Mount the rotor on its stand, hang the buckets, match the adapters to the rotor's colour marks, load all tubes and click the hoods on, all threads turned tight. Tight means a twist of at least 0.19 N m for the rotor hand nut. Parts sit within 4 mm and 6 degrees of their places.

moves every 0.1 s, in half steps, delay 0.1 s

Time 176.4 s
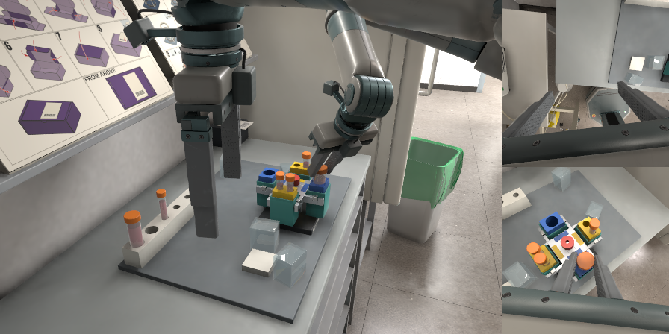C526 R538609458479583552593500537033e559515498 L489566357500600500516500599128e538498287

hold
hold
R503498499
hold
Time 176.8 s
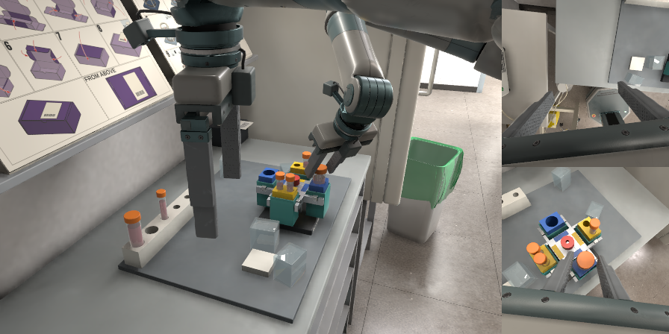C526 R537609458480583552593500537047e559515498 L488566357500600500516500599128e538498287

hold
hold
hold
R500472500
R495450497500498500500
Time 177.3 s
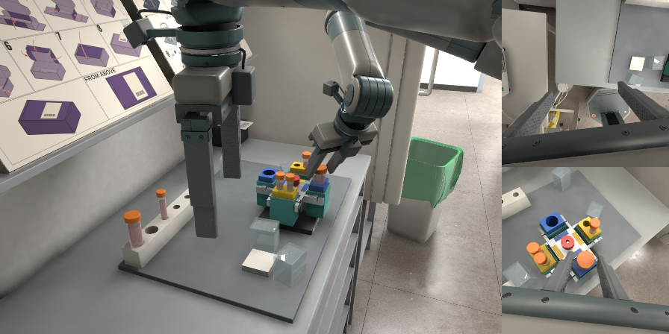C526 R537609458480583552593500537047e559515498 L489566357500600500516500599128e538498287

R470442489499490502500
R444454482502482501500
R409472471502474501500
R386486463504468502509e483498468
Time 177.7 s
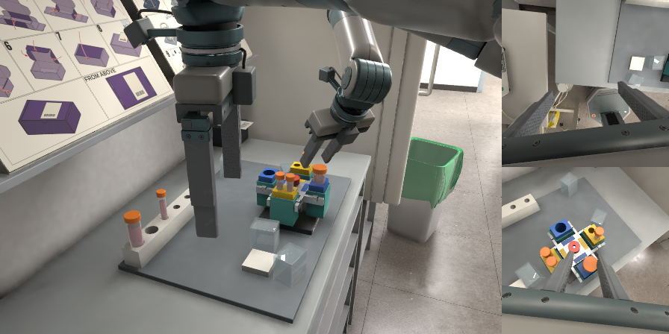C526 R533601456477583551591500542047e561510498 L489566357500600500516500599128e538498287

R373496458503464504500e478504464
R371498457503462504500
R372498456503460504500
R372500456503460504500
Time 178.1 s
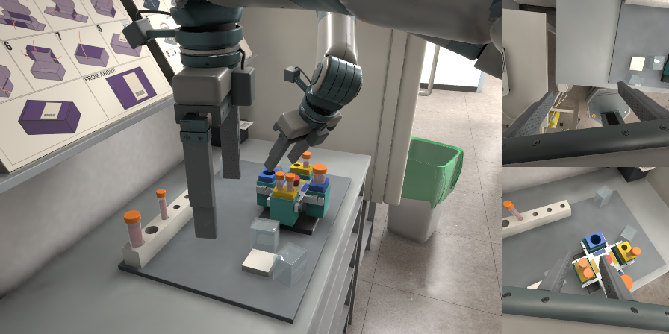C526 R511599449466582547580499559056e557510493 L488566357500600500516500599128e538498287

R370504455502460505500
R370508455502462505500
R370510455502460505500
R371510453502460505500e475530462
